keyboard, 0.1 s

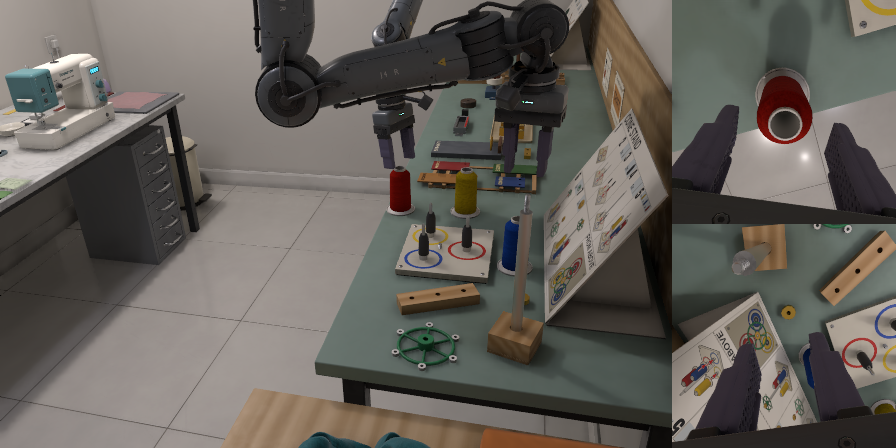R 270 384 886, 0 100 1, -89 -1 46, 38. L 114 553 1360, 11 99 -10, -68 0 -74, 66. Base. Camera 688, -3 47 88, 100 7 0

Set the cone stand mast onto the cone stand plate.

R> a3 s19 q2
